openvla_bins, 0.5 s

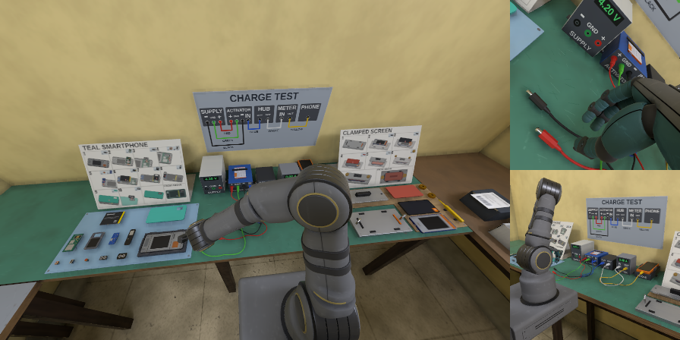R -136 225 642, 0 72 70, 11 -69 71, 17, tips 13 25 105, 20 54 105, 5 54 105. Base. Head -6 44. Camera 690, 0 -72 -70

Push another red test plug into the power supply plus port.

122 156 156 126 127 129 55 128 128 128 128 128 128 128 128 128 128 128 128 128 128
